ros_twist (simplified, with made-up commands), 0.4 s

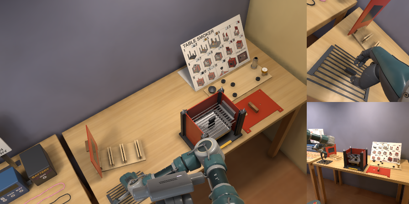R 370 217 62, 0 1 -100, 84 54 0, 34, tips 15 22 124, 23 71 126, 6 71 125, -10 40 66, -21 39 59. Base. Camera -167 -7 1477, 59 6 -81, -3 -100 -9

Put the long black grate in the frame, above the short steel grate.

twist: {linear: {x: 0.001, y: 0.002, z: -0.075}, angular: {x: 0.00, y: 0.00, z: 0.00}}
gripper: {position: 0.033}
thumb: {thumb_x: 0.000, thumb_y: 0.000, thumb_z: 0.000}
index: {index_x: 0.000, index_y: 0.000, index_z: 0.000}
middle: {middle_x: 0.000, middle_y: 0.000, middle_z: 0.000}
ring: {ring_x: 0.000, ring_y: 0.000, ring_z: 0.000}
little: {little_x: 0.000, little_y: 0.000, little_z: 0.000}
cmd_vel: {linear: {x: 0.000, y: 0.000}, angular: {z: 0.000}}
